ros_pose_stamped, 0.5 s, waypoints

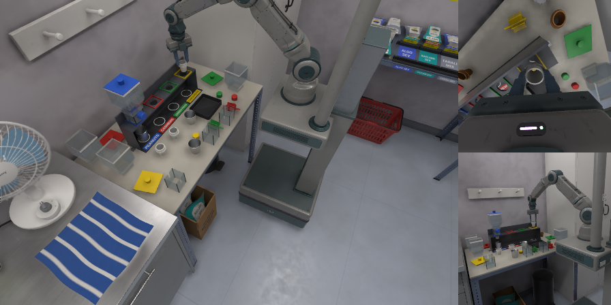R 641 84 200, 0 0 -100, -54 -84 0, 38. Base. Camera -49 995 940, 25 -54 -80, -90 -43 0
pose: {position: {x: 0.6409, y: 0.0841, z: 0.1999}, orientation: {x: 0.959, y: -0.284, z: -0.002, w: 0.000}}
gripper: {position: 0.0380}
base: {forward: 0.0000, left: 0.0000, turn_left: 0.000}

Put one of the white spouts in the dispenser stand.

pose: {position: {x: 0.6425, y: 0.0931, z: 0.1972}, orientation: {x: 0.960, y: -0.279, z: -0.002, w: 0.000}}
gripper: {position: 0.0321}
